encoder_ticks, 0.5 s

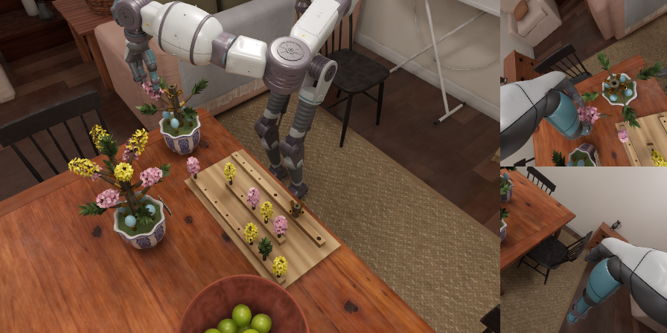R joints -23 67 43 130 65 -73 24, 469 -504 1114, 0 0 -100, 100 0 0, 119, tips 21 -14 152, 30 130 154, 6 130 155. L joints 93 25 -75 92 79 -89 -19, 691 -2 1140, 7 46 -89, -16 88 44, 21, tips 22 -28 153, 22 -86 155, 9 -54 84. Torso joints 550. Base. Camera 1083 948 1866, -42 -50 -76, -75 66 -1
1784,2815,2541,3522,2787,1218,2317,119,21,-14,152,30,130,154,6,130,155,3102,2329,1197,3092,2944,1030,1827,21,22,-28,153,22,-86,155,9,-54,84,550,0,0,2048

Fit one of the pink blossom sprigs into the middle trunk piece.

1785,2813,2543,3523,2788,1217,2316,119,21,-14,152,30,130,154,6,130,155,3135,2127,1183,2872,3042,943,1685,7,22,-32,152,23,-81,154,9,-54,84,550,0,0,2048
